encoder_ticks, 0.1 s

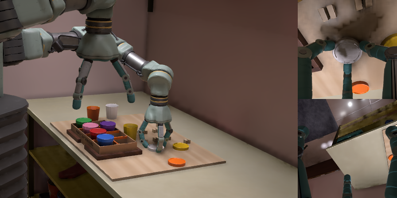R joints 112 4 -87 84 -109 119 131, 448 57 311, 0 0 -100, 0 100 0, 142, tips 0 -82 147, 71 41 147, -71 41 147. L joints 101 80 -123 89 -111 80 53, 393 567 23, 0 0 -100, 38 92 0, 50, tips 0 33 145, 29 -17 145, -27 -15 145. Torso joints 360. Base. Camera 1019 -914 598, -40 88 -25, 91 42 6
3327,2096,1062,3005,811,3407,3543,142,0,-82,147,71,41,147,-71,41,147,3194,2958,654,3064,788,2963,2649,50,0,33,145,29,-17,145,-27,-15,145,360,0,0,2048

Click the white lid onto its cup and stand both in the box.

3327,2096,1062,3005,811,3407,3543,142,0,-82,147,71,41,147,-71,41,147,3198,2961,654,3066,785,2966,2647,35,0,7,135,-3,3,128,2,1,129,360,0,0,2048
